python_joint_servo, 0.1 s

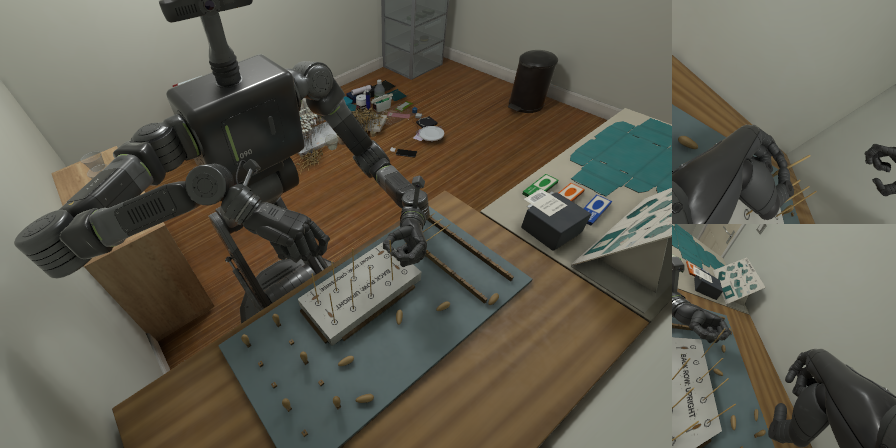R joints 99 53 -80 120 -115 59 -146, 490 -121 297, 33 5 -94, 74 61 29, 19, tips 16 23 106, 17 70 107, 6 44 74, -10 40 66, -21 39 59. L joints 17 23 -17 95 112 -34 13, 509 70 167, 0 -99 13, -100 0 -4, 0, tips 18 -39 105, 19 -52 107, 6 -45 64, -10 -41 58, -22 -41 52. Torso joints 303. Base. Camera 929 -308 878, -59 35 -72, 60 80 -10
right.servo_j([1.722, 0.928, -1.397, 2.098, -2.006, 1.030, -2.549])
right.gripper.move(0.019)
right.move_thumb(0.016, 0.023, 0.106)
right.move_index(0.017, 0.070, 0.107)
right.move_middle(0.006, 0.044, 0.074)
right.move_ring(-0.010, 0.040, 0.066)
right.move_little(-0.021, 0.039, 0.059)
left.servo_j([0.298, 0.405, -0.302, 1.655, 1.962, -0.600, 0.232])
left.gripper.move(0.000)
left.move_thumb(0.018, -0.039, 0.105)
left.move_index(0.019, -0.052, 0.107)
left.move_middle(0.006, -0.045, 0.064)
left.move_ring(-0.010, -0.041, 0.058)
left.move_little(-0.022, -0.041, 0.052)
torso.move(0.303)
base.move(0.000, 0.000, 0.000)

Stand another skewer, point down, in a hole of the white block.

right.gripper.move(0.020)
right.move_index(0.016, 0.070, 0.107)
right.move_ring(-0.010, 0.040, 0.065)
left.servo_j([0.296, 0.382, -0.298, 1.641, 1.971, -0.606, 0.211])
left.move_thumb(0.018, -0.041, 0.105)
left.move_index(0.019, -0.049, 0.106)
left.move_little(-0.021, -0.041, 0.053)
